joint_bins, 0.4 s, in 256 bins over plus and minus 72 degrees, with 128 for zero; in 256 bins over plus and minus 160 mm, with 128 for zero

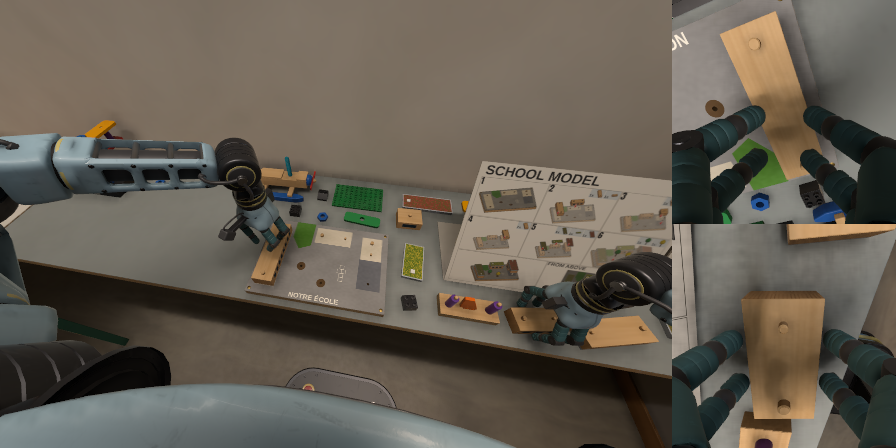R joints 96 92 -121 117 -102 68 18, 349 -406 29, 0 0 -100, -98 -17 0, 56, tips 19 -37 131, 19 35 131, -19 35 131, -19 -35 131. L joints 105 60 -118 119 -91 73 128, 409 230 102, -1 0 -100, 34 94 0, 26, tips 19 21 131, 19 -21 131, -19 -20 131, -19 21 131. Torso joints 655. Base. Camera 125 12 586, 58 10 -80, 17 -98 0

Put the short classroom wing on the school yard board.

128 128 128 128 128 128 128 112 128 135 128 128 120 128 128 120 128 128 136 128 128 128 128 128 128 128 128 60 128 128 128 128 128 128 128 128 128 128 128 128 128 128 128 128
